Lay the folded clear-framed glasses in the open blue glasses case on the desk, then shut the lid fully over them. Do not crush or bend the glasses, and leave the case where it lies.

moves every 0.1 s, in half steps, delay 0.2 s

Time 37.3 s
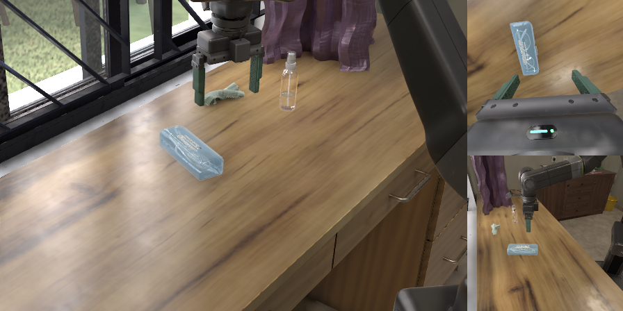C530 R509660577500600500584500555110e554564504

hold
hold
hold
hold
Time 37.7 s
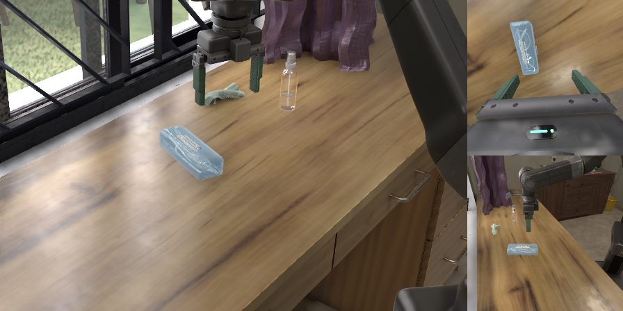C530 R510660577500600500584500555110e554564504

hold
hold
hold
hold
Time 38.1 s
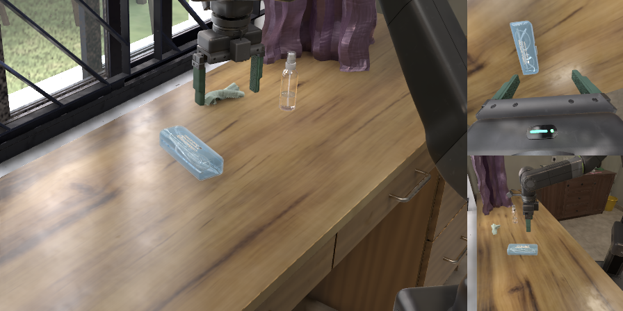C530 R510660577500600500584500555110e554564504

done
